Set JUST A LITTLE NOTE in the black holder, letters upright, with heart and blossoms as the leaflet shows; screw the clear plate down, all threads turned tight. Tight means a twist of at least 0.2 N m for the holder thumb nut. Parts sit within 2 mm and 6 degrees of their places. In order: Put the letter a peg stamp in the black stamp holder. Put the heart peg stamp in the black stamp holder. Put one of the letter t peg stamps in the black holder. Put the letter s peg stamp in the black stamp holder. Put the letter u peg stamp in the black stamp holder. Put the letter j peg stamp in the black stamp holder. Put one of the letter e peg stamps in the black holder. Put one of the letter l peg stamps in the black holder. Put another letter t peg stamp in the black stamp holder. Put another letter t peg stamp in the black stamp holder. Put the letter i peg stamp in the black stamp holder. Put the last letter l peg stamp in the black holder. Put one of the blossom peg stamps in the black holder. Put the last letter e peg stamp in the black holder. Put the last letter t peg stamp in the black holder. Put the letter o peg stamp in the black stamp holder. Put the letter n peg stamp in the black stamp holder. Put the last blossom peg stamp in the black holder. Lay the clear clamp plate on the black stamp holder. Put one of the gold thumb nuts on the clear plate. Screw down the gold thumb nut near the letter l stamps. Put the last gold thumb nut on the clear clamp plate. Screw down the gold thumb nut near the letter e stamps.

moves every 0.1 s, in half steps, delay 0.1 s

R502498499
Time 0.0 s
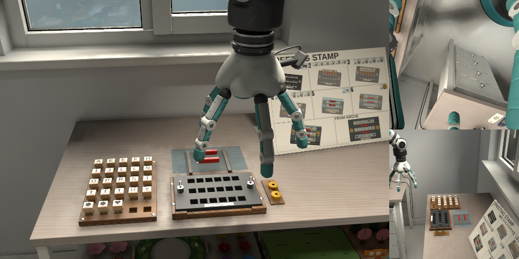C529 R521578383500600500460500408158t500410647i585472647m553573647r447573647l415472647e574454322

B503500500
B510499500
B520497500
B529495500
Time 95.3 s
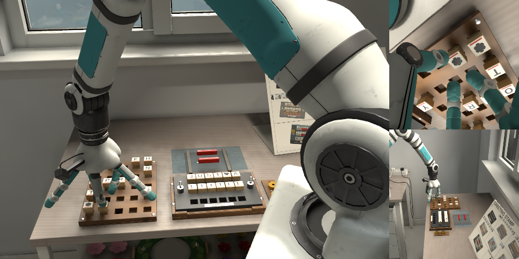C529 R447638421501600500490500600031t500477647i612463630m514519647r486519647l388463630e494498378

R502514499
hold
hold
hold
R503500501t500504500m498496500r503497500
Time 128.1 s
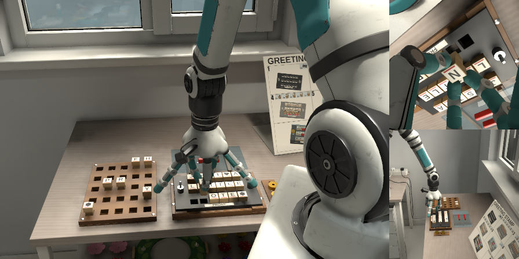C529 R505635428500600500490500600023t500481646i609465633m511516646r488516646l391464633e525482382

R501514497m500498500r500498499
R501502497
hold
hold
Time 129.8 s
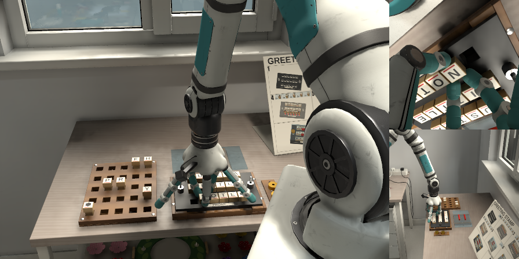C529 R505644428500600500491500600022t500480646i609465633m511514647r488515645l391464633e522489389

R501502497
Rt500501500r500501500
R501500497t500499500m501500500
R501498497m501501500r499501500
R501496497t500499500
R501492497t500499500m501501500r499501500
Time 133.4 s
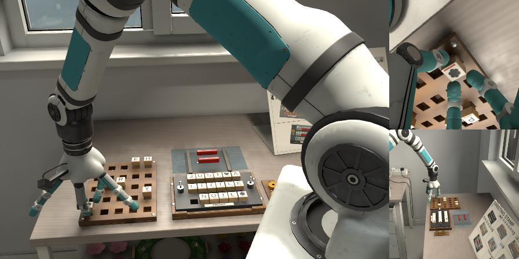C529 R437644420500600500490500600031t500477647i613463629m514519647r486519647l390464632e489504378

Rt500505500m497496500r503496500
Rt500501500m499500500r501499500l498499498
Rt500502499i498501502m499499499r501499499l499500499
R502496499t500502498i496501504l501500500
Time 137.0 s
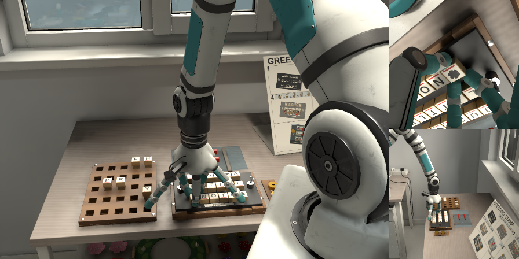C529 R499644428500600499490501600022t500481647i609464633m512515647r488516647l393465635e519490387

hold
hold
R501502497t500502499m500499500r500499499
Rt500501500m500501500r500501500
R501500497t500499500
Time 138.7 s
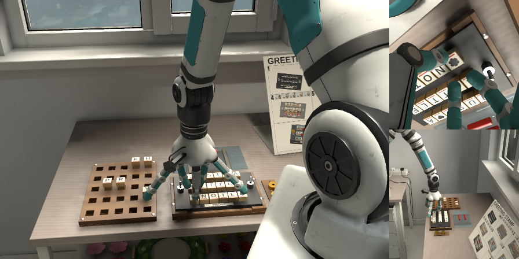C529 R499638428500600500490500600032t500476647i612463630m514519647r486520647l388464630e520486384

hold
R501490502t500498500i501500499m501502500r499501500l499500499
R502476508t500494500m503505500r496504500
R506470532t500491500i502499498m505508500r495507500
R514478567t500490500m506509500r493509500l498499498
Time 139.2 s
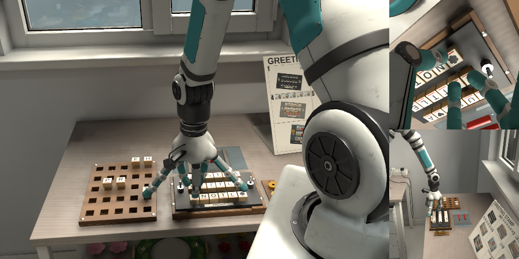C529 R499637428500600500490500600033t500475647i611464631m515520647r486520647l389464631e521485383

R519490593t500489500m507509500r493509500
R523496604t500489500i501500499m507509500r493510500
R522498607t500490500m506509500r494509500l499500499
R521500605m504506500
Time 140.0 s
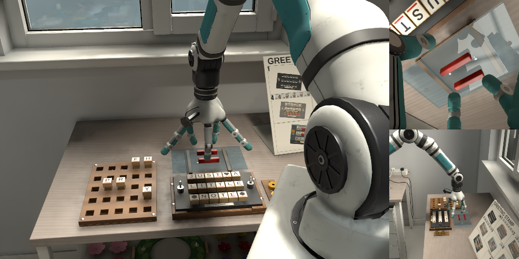C529 R507634470500600499490501600075t500454647i611464631m527537647r473537647l389464631e527500400

R507536534i500500499
R503532512
R500520500i501500499
Ri502499498
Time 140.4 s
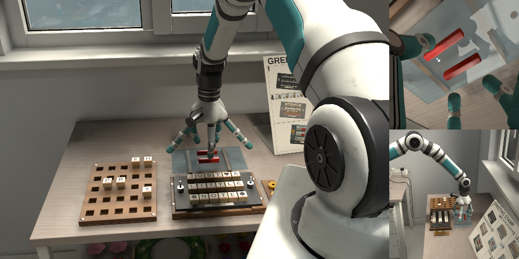C529 R509640480500600499490501600075t500454647i612464630m527537647r473537647l389464631e527510406

R501500497
Ri503499497
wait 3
R498498496
hold
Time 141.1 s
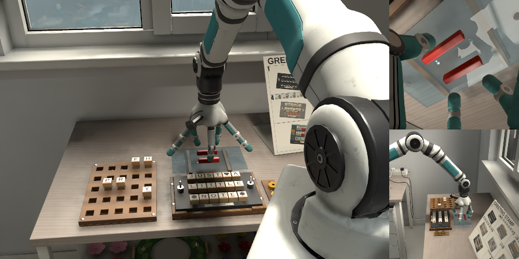C529 R509642480500600500490500600075t500454647i611464631m527537647r473537647l389464631e527511406

R500496496
hold
hold
R502508499t500502500i502500498m499498500r501498500
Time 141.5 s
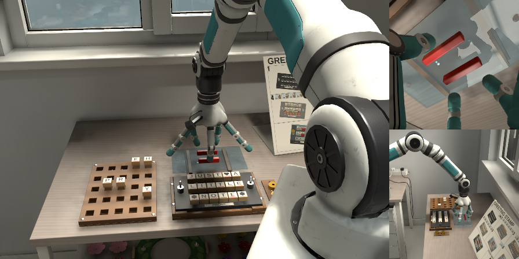C529 R509642479500600500490500600075t500454647i611464631m527537647r473537647l389464631e527510406

R502518499t500506500m497495500r503495500
R502522499t500509500m495493500r505492500
R502516499t500510500m494491500r507491500
Rt500511500m493491500r507491500
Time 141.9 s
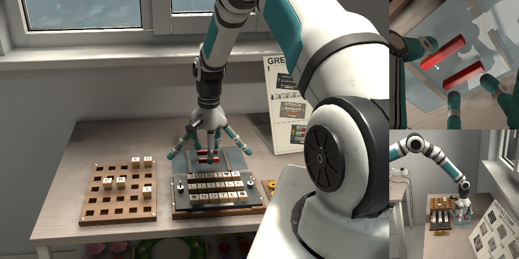C529 R509645479500600499490501600068t500458647i610465632m525534647r475534647l389464631e527513407

R501498497t500502499m499499499r501499499
R499484498t500504497i501499498m499499498r501498498l500500499
R501466497t500508496i498500501m498496497r503496497l503501502
R501440493t500509497i495501504m497494498r504494498l506502505
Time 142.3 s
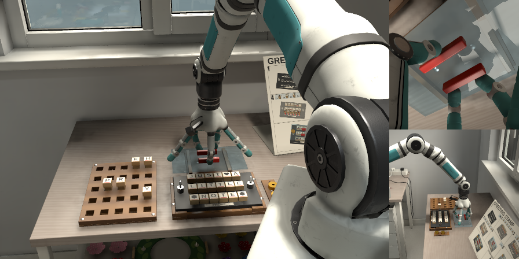C529 R509646479500600500490500600056t500463647i610465632m521529647r479529647l389464631e527513407

R503424483i495502504r503493498l505502504
R506438453i497501503m497494498l504501503
R509464421i498501501
R509484403t500508497i499500500m497494498l501500500
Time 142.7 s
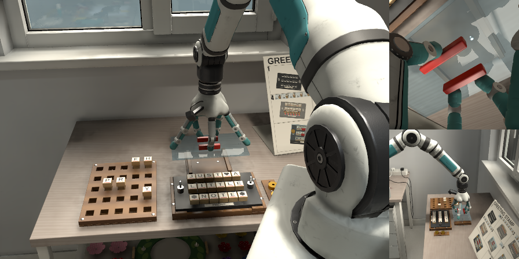C529 R509633475500600500490500600054t500465646i601467639m520529646r480529646l399467639e528502401

R511492402i498501501
R511496406i494502503
R509496412
R508498423i494502503m498494498
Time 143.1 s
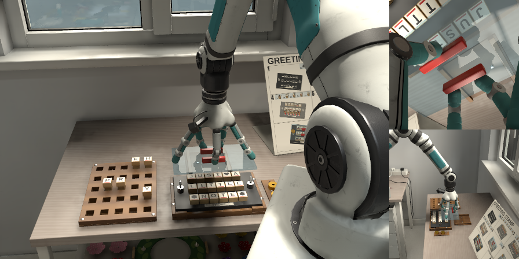C529 R511631454500600500490500600054t500465646i598468641m520528646r480528646l404469643e529490391

R507502439i494502503
R505508460
R503510479
hold
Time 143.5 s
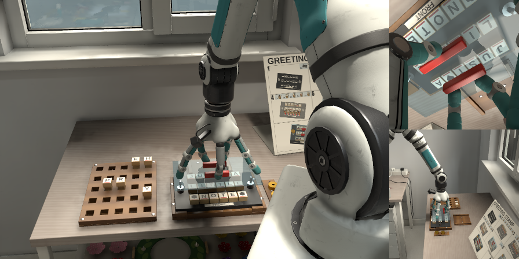C529 R513632441500600500490500600054t500465646i591471644m520528646r480528646l405469643e529485386

R501500497
hold
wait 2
R500500500
R500502500
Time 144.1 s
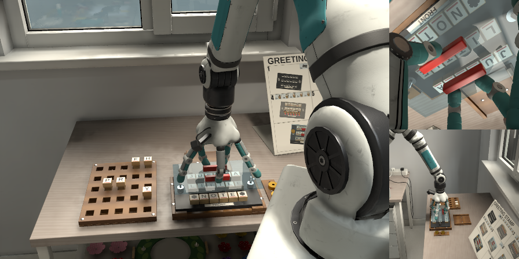C529 R513633440500600500490500600054t500465646i590471645m520528646r480528646l405469643e529485387

R502504499
R501506497
R501508497
R501508497
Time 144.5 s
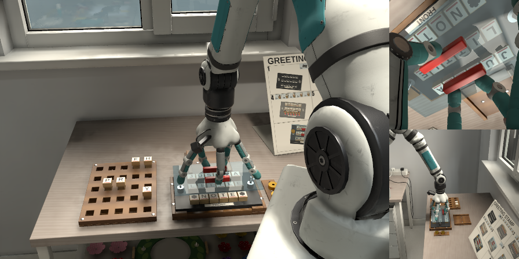C529 R513635440500600500490500600054t500465646i590471645m520528646r480528646l405469643e529486388

R502508499
R502508499
R501508497
R501508497r502493497
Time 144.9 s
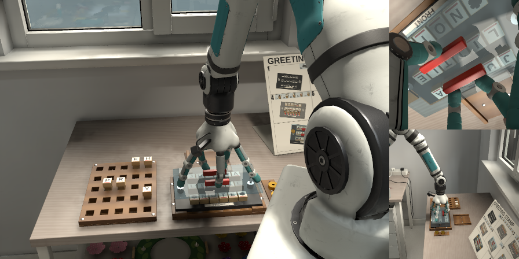C529 R513637440500600500490500600054t500465646i590471645m520528646r480528646l405469643e528488389

R501510497
R502508499
R502504499
hold
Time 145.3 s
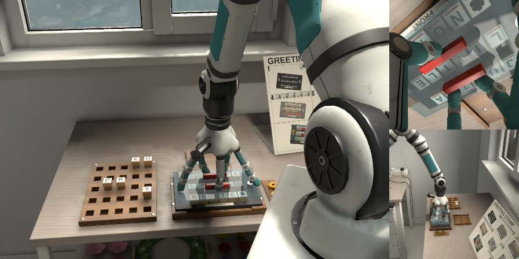C529 R513640440500600500490500600054t500464646i590471645m520528646r480528646l405469643e528489391

Rm499494498r502493498
hold
Rt500507498m499495499r501495499l496499498
Rt500502500m500498500r501498500l499500499
Rt500499500m500501500r500501500l501500500
R501500497
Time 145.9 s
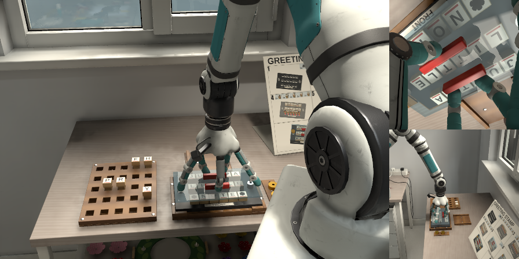C529 R513640440500600500490500600054t500464646i590471645m520528646r480528646l404469642e528489391

Rt500499500m501501500r499501500l503501502
Rt500499500l501500501
Rt500497500i504499498m503503500r497503500l499500500
Rt500496500m503504500r496504500l497499498
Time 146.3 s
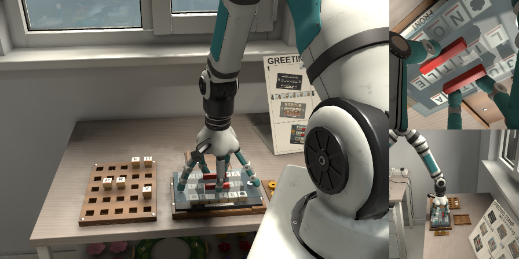C529 R513640440500600500490500600057t500463646i590471645m521530646r480530646l406469644e528489391

Rt500496500m502503500r496504500l496499498
Rt500497500m501501500r497503500
R500496500
R500488500
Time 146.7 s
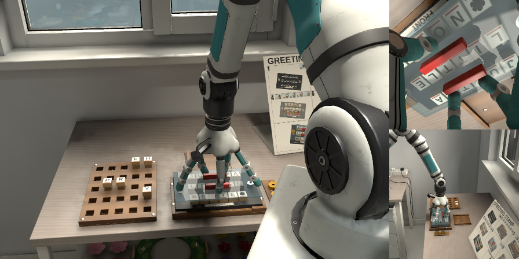C529 R513640440500600500490500600066t500458646i593470643m523533646r476533646l403468642e528489391

R501476497t500501500i507498496r500499500l494498496
R501466497i513496492r501499500l491497493
R502462499i514495490m501501501
R502468499i511496492r500500501l493498494
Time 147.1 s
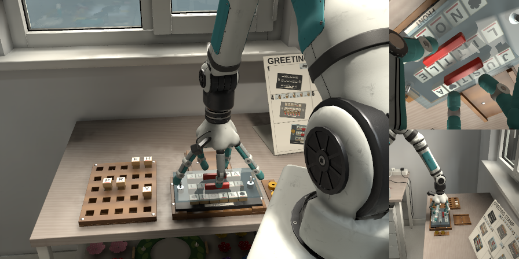C529 R513635440500600500490500600066t500458646i600468639m523532646r475533646l398467638e529487388

R502478499i507497494l493498494
Ri504498496l494498495
R499496498i502499498
hold
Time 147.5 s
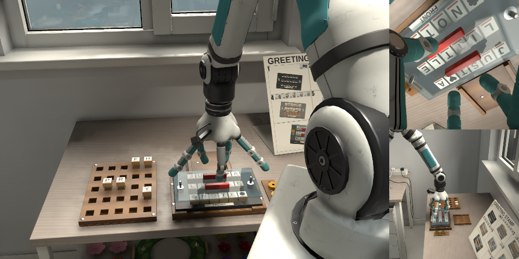C529 R513631440500600500490500600067t500459646i609464632m524534647r475534647l388464630e530484385

hold
R502498499t500499500
Rt500493502i497501502m504506502r496506502l504501503
Rt500478504i488504509m513518504r487518504l512504509
Rt500464503i480507514m522531502r478531502l520507514
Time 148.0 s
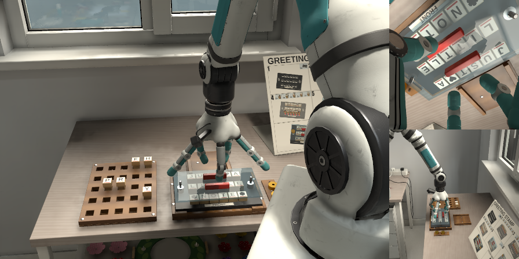C529 R513631440500600500490500600070t500457647i611463630m525535647r475535647l389464631e530484385

Rt500461498i480507512m523532498r477532498l521507513
Ri487504505m516522495r484522495l516505508
Rt500487496l509503504
Ri500500498m503504498r497504498
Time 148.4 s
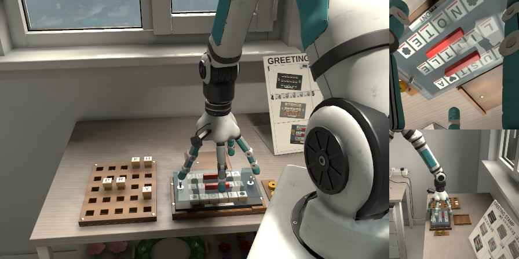C529 R513631440500600500490500600155t500414648i586472648m550569648r450569648l411471645e530484385

hold
hold
R504498498501492502500t500505500i498501500m499498500r501498500l502501500
R508498498501484502500t500509500i495502500m497495500r504495500l505502500
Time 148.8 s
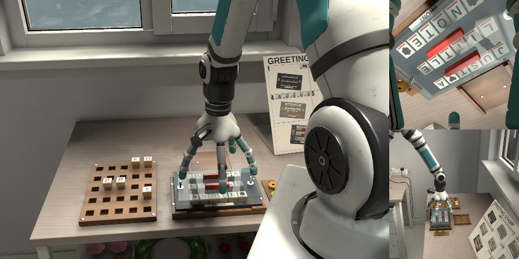C529 R513631440500600500490500600158t500409646i585472646m553573646r447573646l414472647e530484385

R510498498503480501500t500511500i492503500m495493500r505493500l508502500
R512500497503478501500t500510500i491503500m494492500r506492500l509503500
R516500497500480500500t500508500i490503500m494492500r506492500l510503500
R519498498500480500500t500506500i490503500m494491500r506492500l510503500
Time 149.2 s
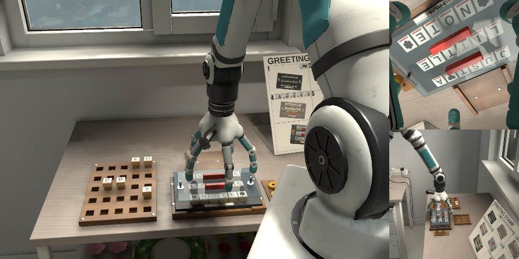C529 R515631440499600501476499597143t500422646i577475647m547565647r453565647l423475647e531483385

R521498497501480502500t500504500i490503500m494491500r506491500l510503500
R522500496501480502500t500505500i490503500m494491500r506491500l510503500
R525500497501480502500t500506500i489504500m493491500r507491500l511503500
R529500495501480502500t500507500i489504500m493491500r507491500l511504500
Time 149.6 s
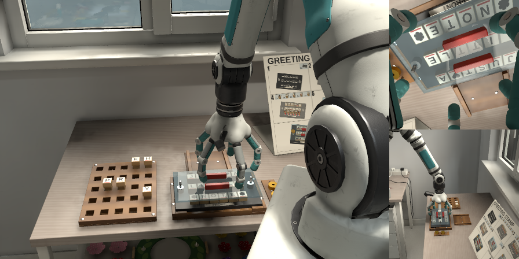C529 R519631440498600501462498592121t500429647i565479647m540554647r460555647l435479647e533483385

R533500495500480500500t500508500i489504500m493491500r507491500l511504500
R533500495500480500500t500508500i489503500m493491500r507491500l511504500
R531500496501482502500t500508500i489503500m493491500r507491500l511503500
R531500496503482501500t500508500i489503500m493490500r507490500l511503500
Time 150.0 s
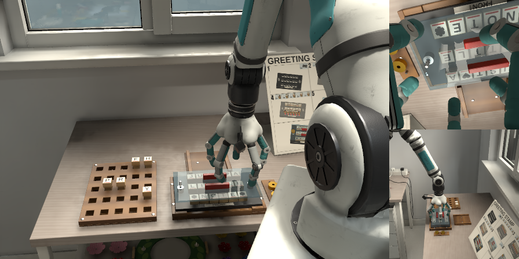C529 R525631439497600501448498585097t500439647i551483647m531544647r468544647l449483647e537482385

R533500495502480499500t500509500i489504500m493490500r507490500l511503500
R533500495500480500500t500510500i489504500m493490500r507490500l511504500
R533498495501480502500t500511500i489504500m493491500r507491500l511504500
R533498495501480502500t500511500i489504500m493491500r507491500l511504500
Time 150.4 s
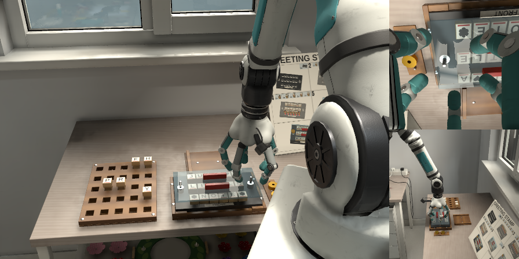C529 R532632438496600501436497577070t500450647i538488647m523532647r477532647l462487647e540482385

R533500495500480500500t500511500i489504500m494491500r506491500l511504500
R533500495500480500500t500511500i494502500m497495500r503495500l506502500
R531500496501480502500t500511500i495501500m498496500r502496500l505501500
R531500496501480502500t500511500
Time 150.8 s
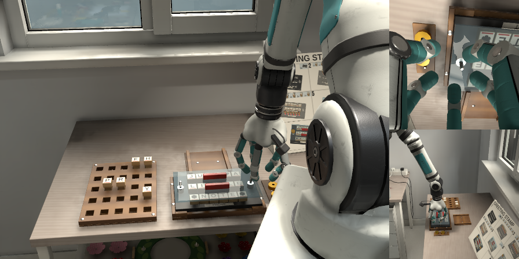C529 R540632438495600500425496566045t500464647i526492647m516522647r484522647l474492647e545482385

R533502495500480500500t500506497i489503495m493490495r507490495l511504495
R531506496500480500500t500501500i499500500m499499500r501499500l501501500
R528510498500480500500t500501500l498500500
R523514498500480500500t500506498i494502497m496495497r504495497l506502497
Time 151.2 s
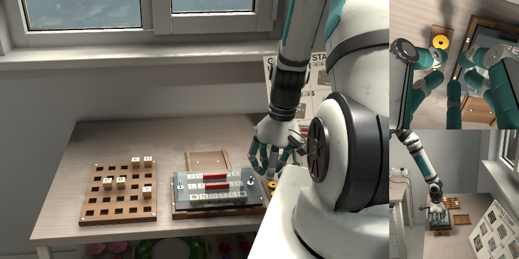C529 R546632437494600500417495555029t500474645i520493645m512517645r487517645l480493645e549482386

R518518496498480501500t500500501i502500500m501502500r499502500l498499500
R512520497499482503500t500499500i501500500m500501500r500501500l499500500
R506520499501482502500t500498501i506498502m504505502r497505502l495498502
R504520498500480500500
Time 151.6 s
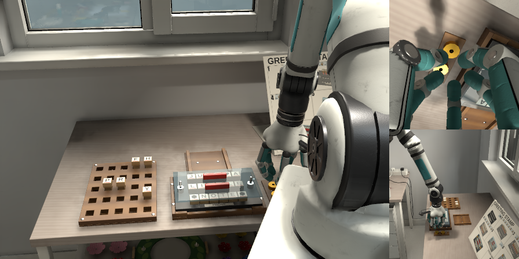C529 R551637437493600498409494541030t500475646i521493645m513518645r487518645l479493645e551485389

R502518499500480500500t500500501i502499501
R501518497501482502500
R500516500501488502500
R500514500
